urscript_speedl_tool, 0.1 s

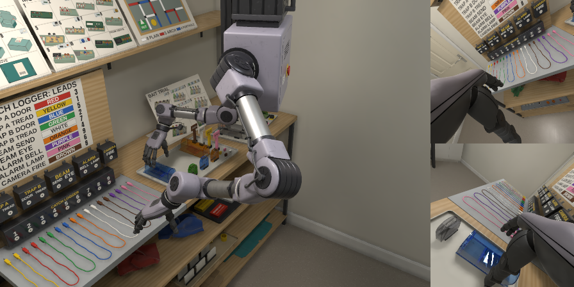R -283 964 1591, 0 100 0, -55 0 -83, 93, tips 15 -7 124, 26 101 125, 5 101 125, -16 101 122, -38 96 106. L -202 856 989, 0 100 0, 96 0 -28, 96, tips 15 12 123, 26 -105 124, 5 -106 125, -16 -106 122, -40 -102 103. Base. Camera 1060, -1 49 87, 100 2 0

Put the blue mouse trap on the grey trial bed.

speedl(in_tool([-0.017, 0.003, 0.111, 0.00, 0.00, 0.00]), a=5) # right
rq_move(17) # right
set_thumb([-0.001, 0.030, 0.000]) # right
set_index([-0.002, -0.039, 0.000]) # right
set_middle([0.000, -0.041, 0.000]) # right
set_ring([0.000, -0.028, 0.001]) # right
set_little([0.018, -0.063, 0.036]) # right
speedl(in_tool([0.000, 0.000, 0.000, 0.00, 0.00, 0.00]), a=5) # left
rq_move(0) # left
set_thumb([0.000, 0.000, 0.000]) # left
set_index([0.000, 0.000, 0.000]) # left
set_middle([0.000, 0.000, 0.000]) # left
set_ring([0.000, 0.000, 0.000]) # left
set_little([0.000, 0.000, 0.000]) # left
set_base([0.000, 0.000, 0.00])
